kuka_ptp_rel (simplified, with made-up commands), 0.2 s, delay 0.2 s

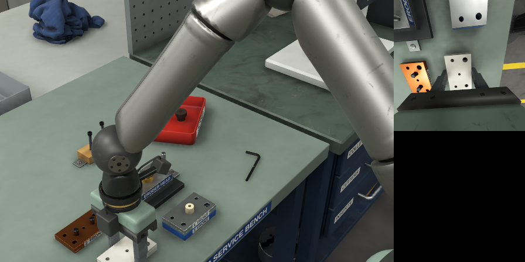R joints 9 41 35 113 -39 37 -38, 485 154 16, 0 0 -100, -100 1 0, 56. Torso joints 572. Camera -35 583 741, 53 -63 -58, -77 -64 0

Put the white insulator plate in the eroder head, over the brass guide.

PTP_REL {A1 2.44, A2 -3.53, A3 3.12, A4 -0.43, A5 3.52, A6 3.75, A7 -2.78}
GRIP(38.8)
